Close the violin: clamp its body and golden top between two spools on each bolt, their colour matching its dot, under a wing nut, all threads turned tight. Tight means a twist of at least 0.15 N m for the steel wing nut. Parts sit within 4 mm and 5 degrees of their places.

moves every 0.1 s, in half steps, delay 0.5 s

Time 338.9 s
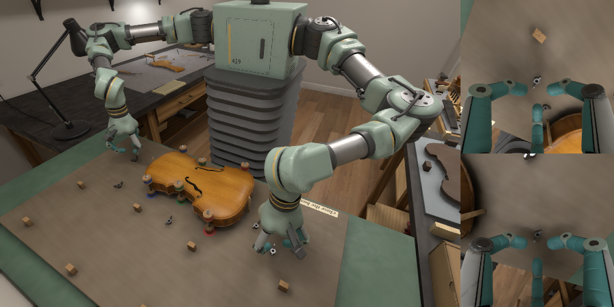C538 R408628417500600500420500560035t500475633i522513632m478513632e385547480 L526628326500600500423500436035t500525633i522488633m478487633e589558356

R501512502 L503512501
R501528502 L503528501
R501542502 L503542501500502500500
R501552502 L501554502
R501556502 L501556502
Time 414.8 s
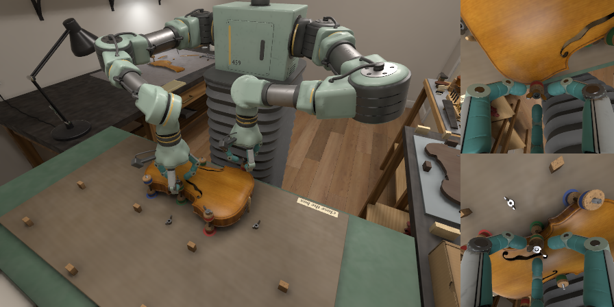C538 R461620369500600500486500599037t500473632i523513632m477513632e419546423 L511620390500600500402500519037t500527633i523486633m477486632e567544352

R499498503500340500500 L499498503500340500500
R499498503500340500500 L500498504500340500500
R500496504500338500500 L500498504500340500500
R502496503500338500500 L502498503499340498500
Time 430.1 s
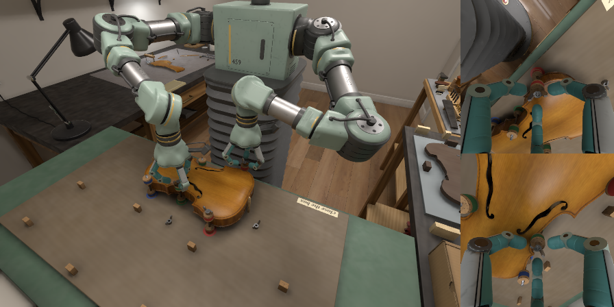C538 R461620369500600500459500409037t500473632i523513632m477513632e422533421 L511620390500600501575500434037t500527633i523486633m477486633e572572358

R502504503500472500500t500502499i496498498m504498498 L502504503499462498500t500495500i497503500m504502500
R502506503500470500500t500503500i497499500m503498500 L501504502498460501500i496503500m504503500
R499502503t500504501i496498501m504498501 L501502502t500496500i496503500m504503500
Rt500504501i497498501m503498501 Lt500497500i495502500m504503500
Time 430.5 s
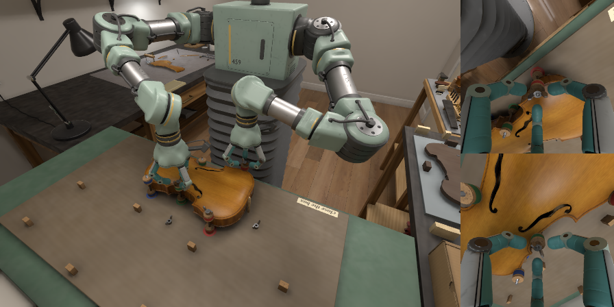C538 R461620369500600500466500406037t500473632i523513632m477513632e422533421 L511620390500600501580500439037t500527633i523486633m477486633e572573358

Rt500503501i496498501m504498501 Lt500497500i495502500m505502500
Rt500503500i496497500m504497500 Lt500497500i495502500m505502500
Rt500504500i496497500m504497500 Lt500497500i496503500m505502500
Rt500504500i495497500m505497500 Lt500496500i500501500m504503500
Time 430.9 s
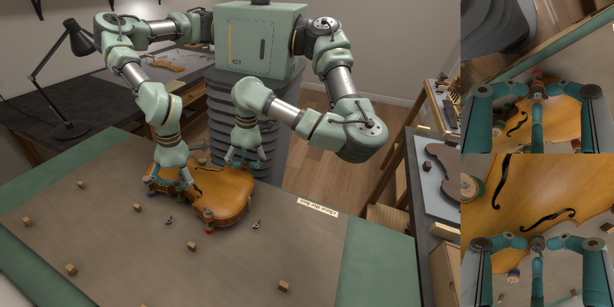C538 R461621369500600500478500402032t500475632i520512632m479512632e423533421 L511621390500600500588500453030t500522633i520489633m480488633e572573358

Rt500504500i495497500m505497500 Lt500496500m504503500
Rt500504500i495498500m505497500 Lt500498500m504503500
Rt500504500i499500500m505497500 Lt500502500m505503500
Rt500505499m506497499 Lt500497498i495502497m504502497
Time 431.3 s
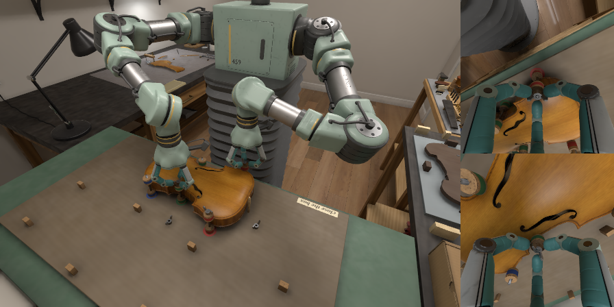C538 R461621369500600500480500402023t500479633i516510633m483510633e423533421 L511621390500600500590500456021t500519633i515491633m485491633e572574359

Rt500500499m506498499 Lt500491494i488506492m510506491
Rt500502498i495497497m505498496 Lt500488492i484508488m514508487
Rt500507495i487492490m512494490 Li487507491
Rt500513491i481489484m518491483 Lt500491494i487506491
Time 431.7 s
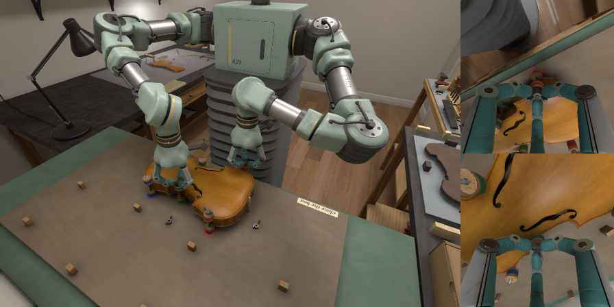C538 R461621369500600500480500402013t500484633i512507633m488506634e423533421 L511621390500600500590500456016t500516633i516492633m488493633e572574359

Rt500514490i480488482m520490481 Lt500491495m514508490
Rt500513491m519491483
Li487504491
Ri480488483
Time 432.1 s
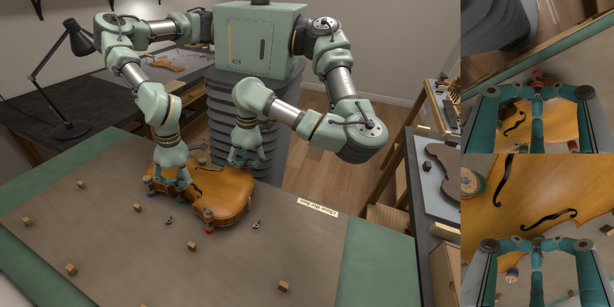C538 R461621369500600500480500402010t500486632i513507633m490505634e422533421 L511621390500600500590500456010t500514631i512495631m490494632e572574359

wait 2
R502496503500532500500 L499496503501532497500
R502496503500564500500e499518498 L499496503501564497500
R504496502500590500500 L499496503499592498500
R504496502500602500500 L499496503500602500500t500491494i485504489m514509488
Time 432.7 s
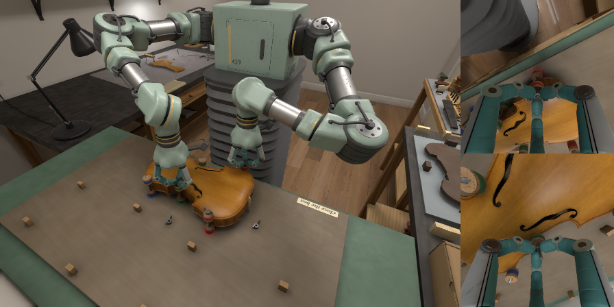C538 R461621369500600500480500402008t500488631i512507632m491504632e422533421 L511621390500600500590500456009t500513632i512495631m490494632e572574359

R504496502498606501500 L499496503500606500500i486504490m514509489
R503496501498608501500 L499496503500608500500t500490493i484504488m515510487
R503496501498608501500 L499496503500608500500t500489492i483505486m517511485
R501496502500608500500 L498496501500608500500t500487491i481506484m519511483
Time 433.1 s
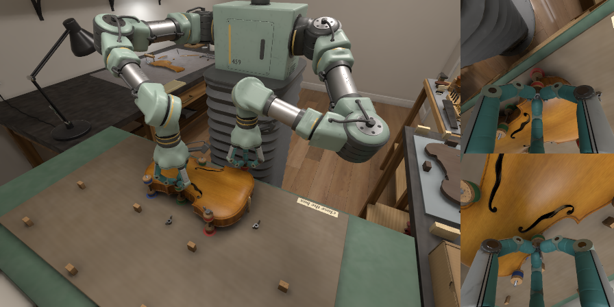C538 R461621369500600500463500407008t500488631i512507632m491504633e422534421 L511621390500600500580500440009t500513632i512495631m490494632e572573358

R500496500500608500500 L498496501500608500500
R500496500500608500500 L498494501500608500500t500488491
R500496500498608501500 L499494503499608498500m519512483
R500496500498608501500 L499494503499608498500
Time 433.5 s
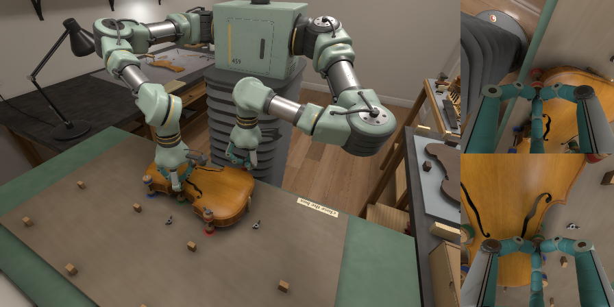C538 R461621369500600500419500441008t500488631i512507632m491504633e421536421 L511621390500600500535500406009t500513632i512495631m490494632e572566356

R500496500498606501500 L499494503499608498500t500490493i482505486m516511486
R499496498498608501500 L499494503500608500500t500491494i484504488m515510488
R497496499498608501500 L499494503500606500500t500493495i485503489m514509489
R497496499500608500500 L499494503500606500500
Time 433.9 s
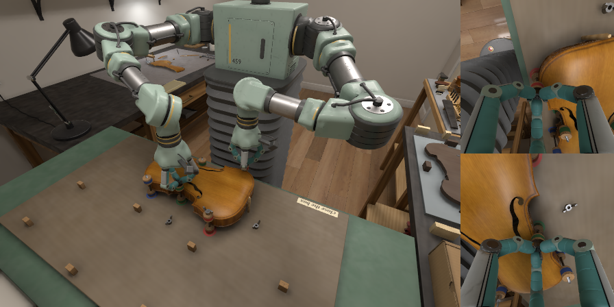C538 R461621369500600501400500495008t500488631i512507632m491504633e421538422 L511621390500600500478500402009t500513631i512495631m490493632e571560354

R497496499500608500500m519492483 L499496503499606498500
R496496500500608500500 L499496503499608498500
R495496499498610501500 L499494503500608500500
R492498498498610501500t500513490i476491482m515490485 L499494503500608500500i485502489
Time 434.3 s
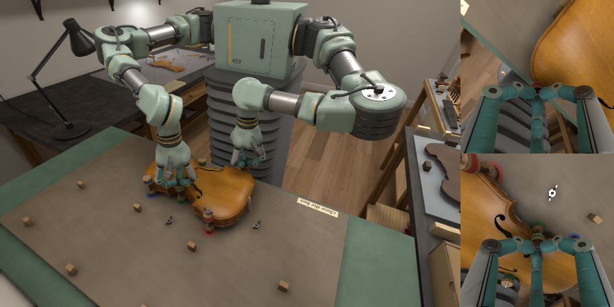C538 R461621369500600500413500549008t500488631i512507633m491504633e420541422 L511621390500600500428500431009t500513632i512495632m490494632e570554353

R490498499498610501500 L499494503500606500500
R490498499500610500500e496530505 L499494503500606500500e482454497
R489498502500610500500i475493481m513489486e498530504 L499494503498606501500
R489498502500608500500e495530508 L499494503498604501500
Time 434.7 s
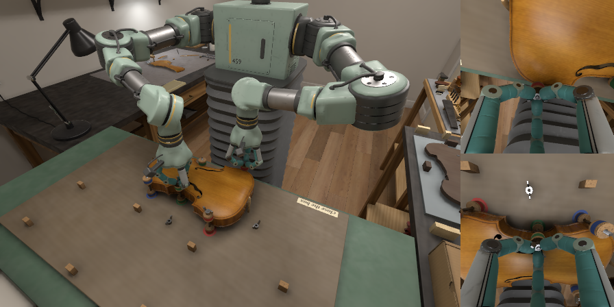C538 R462621369500600501453499588008t500488632i515505633m494506632e420543422 L511621390500600500402500482009t500513632i511495632m490494632e568548353

R488498503500590500500e495526508 L499494503498586501500t500491494i484503487m516510487
R489498504500570500500i473494480m511489487 L499494503500566500500t500489493i482504485m518511485
R499498505500482500500 L498498504500482500500t500489492i482505484m519511484
hold
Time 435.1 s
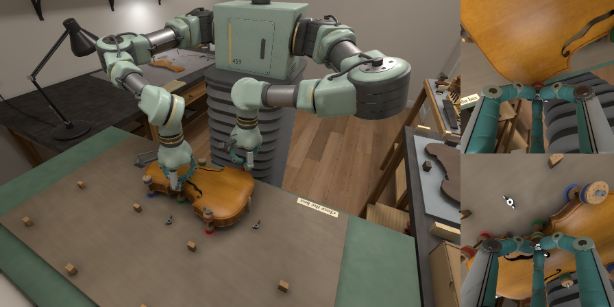C538 R462621369500600500508500600008t500488632i516504633m495506632e419546423 L511621390500600501408500538009t500513632i511495632m489494632e566542352

Rt501513489i472495479m510488488 Lm519510485
Lm518511485
L498496504
Lt500489492i481505483m519512484
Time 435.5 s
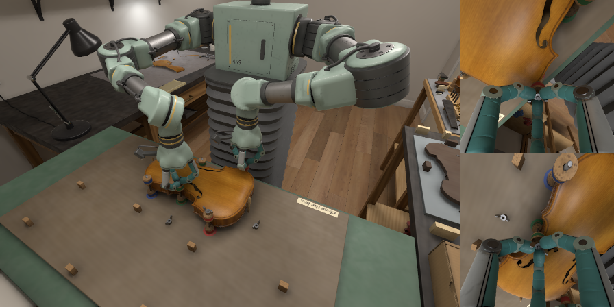C538 R463621368500600500550500587008t500488632i517504633m496506631e419550423 L511621389500600500434500575009t500513632i510495632m489494632e564536352

hold
hold
Rt501513489i473494479m512489489
hold
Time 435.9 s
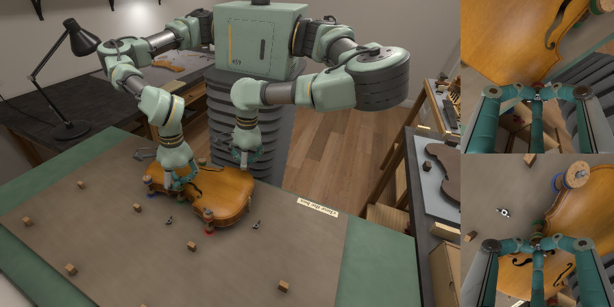C538 R462621368499600500532500595008t500488632i515505633m494505632e420549423 L511621390501600501421500562009t500512632i511495632m489494632e564538352

L498496504498502501500
L498496504498526501500
Rt501513488i473495478m511488489 L498496504498554501500
L498496504498580501500
L500496504498592501500t500491494i483504485m518510486
L500496504498598501500m518510486
L500496504498600501500t500493496i485503488m516509489
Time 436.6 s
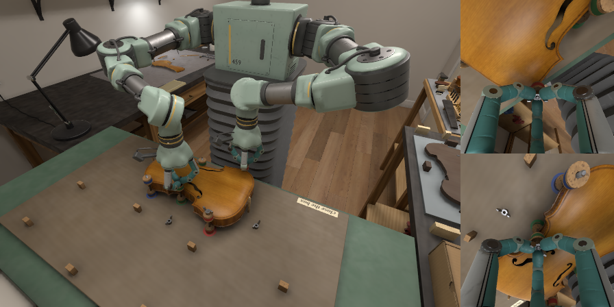C538 R462621368500600500532500595007t500488632i515505633m494505632e420549423 L511621390500600500421500562009t500512632i511495632m489494632e565538352

Rt501514488i473495479m510488490 L499494503500600500500t500494496i486502488m515508489
L499494503500600500500t500493495i485503487m517509488
L502494503500600500500t500489492i487509487m519510485
L502494503498600501500t500488490i486510485m521511482
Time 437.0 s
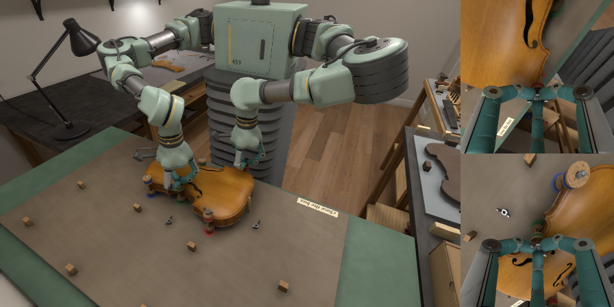C538 R462621368500600501532500595007t500488632i514506633m494505632e420549423 L511622390500600500452500588009t500512632i510494632m488494632e563534353

L502494503498600501500
L504494502498600501500
Rt501514488m509488491 L503492501500600500500m521510483
Rt501514487 L503492501500600500500e492476507
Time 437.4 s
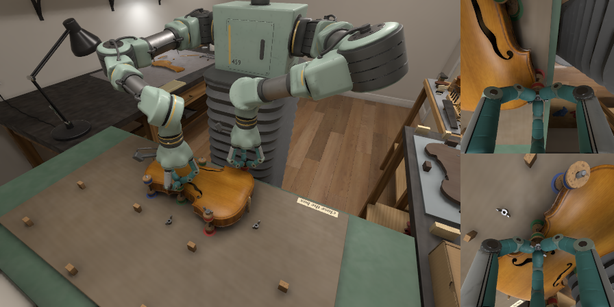C538 R462621368500600501532500595007t500488632i514506633m494505632e420549423 L511622390500600500504500600009t500512632i508493631m487494633e560529353

Rt501514487i473495478 L503492501500600500500e496480505
Rt501514487 L502492499500596500500e501488502
Rt501514487 L503492498500574500500e503492501
Rt501514487
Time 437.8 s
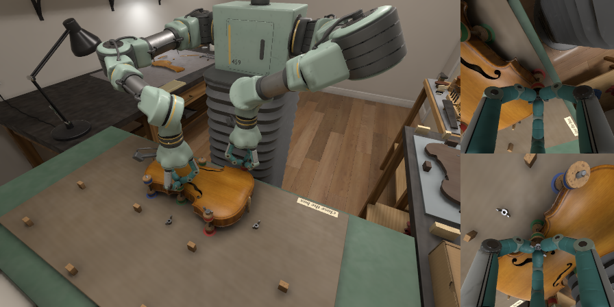C538 R462621368500600500532500595007t500488632i514507633m494505632e420549423 L511622390500600499555501584008t500512632i508494631m487495632e557524355

Rt501514487 Li489509488m524508481
R501498502500500500500t501514487m509489492 L501498502500492500500
Rt501514487 Li490509489
Rt502514487i474493478
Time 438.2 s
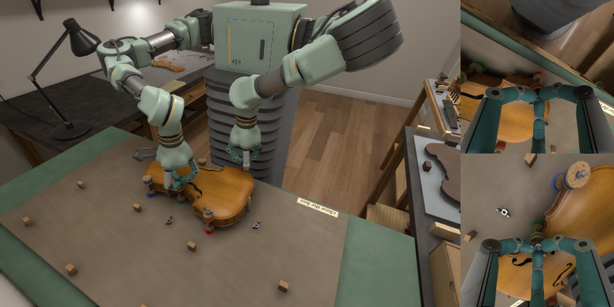C538 R462621369500600500532500595007t500488632i513507633m494504632e420549423 L510621391500600500589500545008t500513632i506494630m485496633e555521356

Rt502514487
Rt502514487
R501498502498498501500t501509493i483495488m506494496 L501498502500496500500t500492494i494505494m516506490
R501496502497488499500t500502499i496499499m501499500 L501498502502486499500t500499499i499501499m503501499
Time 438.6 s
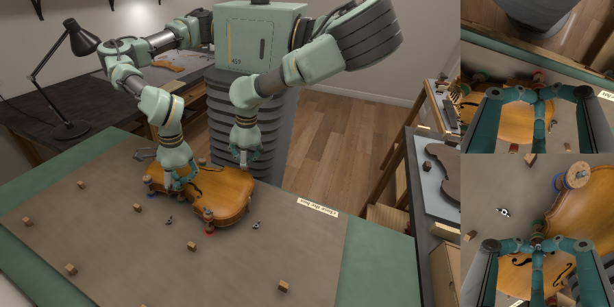C538 R462621369500600501532500595007t500488632i513508633m494504632e420549423 L510621391500600499593500536008t500513632i506494629m485496633e554521356

R501496502497484499500t500499500i501500500m499501500 L501498502503482501500t500501500i501499500m499500500
R501496502499490498500t500497500i502501500m498501500 L501498502503490501500t500503500i502499500m498499500
R501498502500498500500t500496500i503502500m496502500 Lt500504500i504498501m498498500
R501496502500498500500t500493500i505503500m492505500 L503496501500498500500t500506500i507496501m496496499
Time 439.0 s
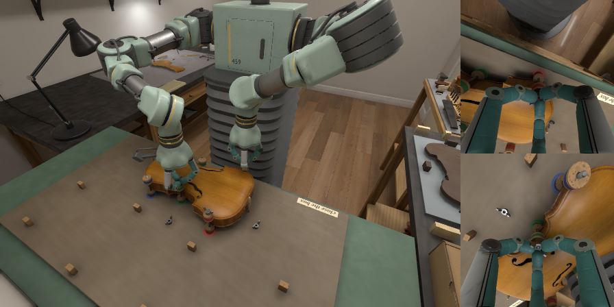C538 R462621368500600501531499595007t500488632i513508633m494504632e420549423 L510621391500600499592500539008t500513632i506494629m485496633e555521355

R499494503500496500500t500484500i513508499m484509500 L503494501500496500500t500515500i515492502m490491499
R499492503500494500500t500485500i510506499 L503492501500494500500t500516500i514493502m492492499
R499484503t500496500i502501499m494503500 L502488503t500509501i507497502m499497500
R502470503t500502500i498499500m497501500 L500482504t500499500i503499501m501499500
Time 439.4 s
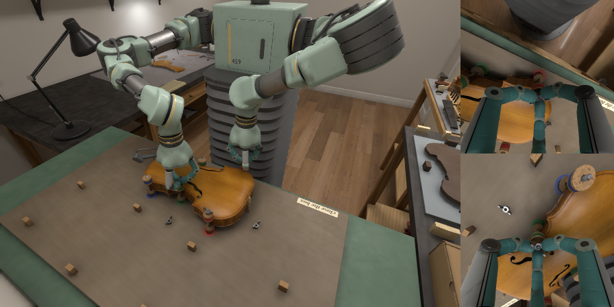C538 R462621369500600500525500597011t500486632i515508633m492505632e420548423 L510621391500600500589500546012t500515632i507494629m483495634e556522355

R501456502498498501500 L501472502500496500500i501500501m502500500
R501448502498496501500 L501460497500484500500t500496500
R499452498500488500500 L502452492500462500500t500498500e524470505
R497466495500478500500 L503456482500432500500
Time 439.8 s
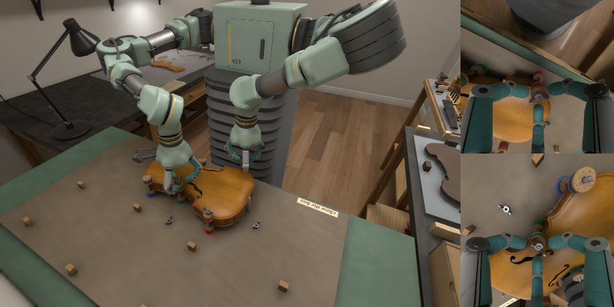C538 R462620368500600500523500597039t500471632i525514633m479512632e419548423 L511621390500600501588500547038t500530632i520487632m475488633e556522355

R497482490500464500500 L505466469500406500500
R494492482500450500500 L509480455500384500500
R493496476500440500500 L509490441500370500500
R490496471500432500500 L513496427499362498500
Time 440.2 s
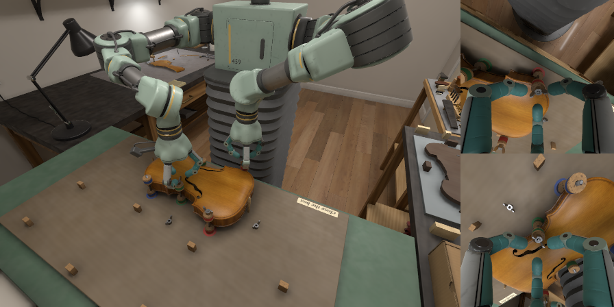C538 R462614368500600500522500598035t500475632i522513633m478512632e419545423 L511617390500600501586500551036t500526633i521487633m477487633e557519355

R489496465500426500500 L514496417499358498500
R488496460500424500500 L516496409500356500500
R485498458498422501500 L516498405500356500500
R485498455498422501500 L517498402500356500500
